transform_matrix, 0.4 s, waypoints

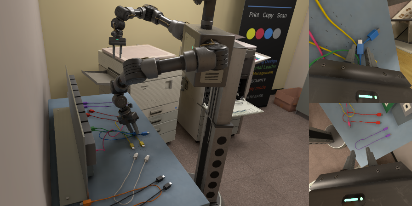R 531 -323 348, 3 34 -94, 100 -8 0, 32. L 425 121 27, -41 11 -90, -74 54 40, 28. Base. Camera 498 1330 789, -13 -89 -43, -99 12 6
right matrix: 0.073 0.997 0.030 0.531 0.938 -0.079 0.338 -0.323 0.340 0.003 -0.941 0.348; gripper: 0.032
left matrix: -0.531 -0.741 -0.411 0.425 -0.836 0.537 0.112 0.121 0.138 0.403 -0.905 0.027; gripper: 0.028
base: 0.000 0.000 0.000

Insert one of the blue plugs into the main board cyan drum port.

right matrix: 0.073 0.997 0.030 0.531 0.937 -0.079 0.339 -0.323 0.340 0.003 -0.940 0.348
left matrix: -0.531 -0.741 -0.410 0.425 -0.836 0.537 0.113 0.121 0.137 0.403 -0.905 0.026; gripper: 0.000
